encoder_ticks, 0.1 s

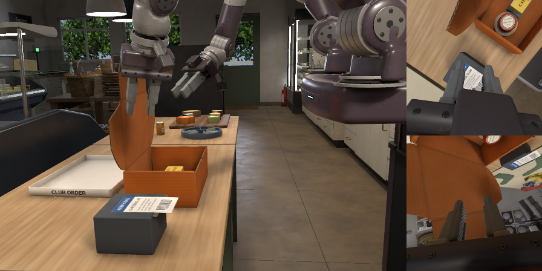R joints 10 23 23 116 -75 -49 24, 485 -96 258, 50 66 -56, -77 63 5, 30. L joints 14 37 -7 111 -143 -34 69, 513 222 257, 27 -28 -92, -90 -41 -14, 30. Torso joints 776. Base. Camera 299 949 351, 12 -97 -21, -99 -11 -3
2158,2305,2311,3370,1190,1489,2326,30,2205,2464,1963,3309,423,1662,2833,30,776,0,0,2048

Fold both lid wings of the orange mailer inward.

2176,2357,2198,3296,855,1515,2508,30,2193,2524,1944,3213,387,1561,2843,30,776,0,0,2048
